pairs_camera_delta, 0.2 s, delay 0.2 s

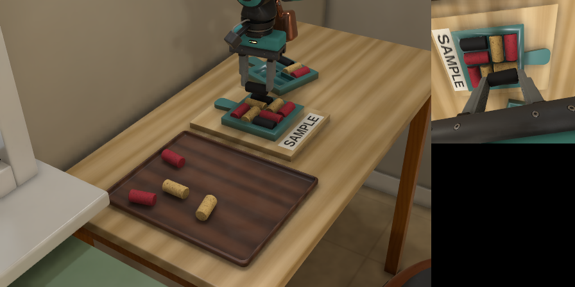R 91 -134 1296, 3 82 57, -90 -23 38, 48. Camera 729, -4 -82 -57

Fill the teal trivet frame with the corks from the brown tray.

position x=+45 y=-56 z=+105 rotation rx=+0.8 ry=+15.2 rz=+10.3 grip=-5
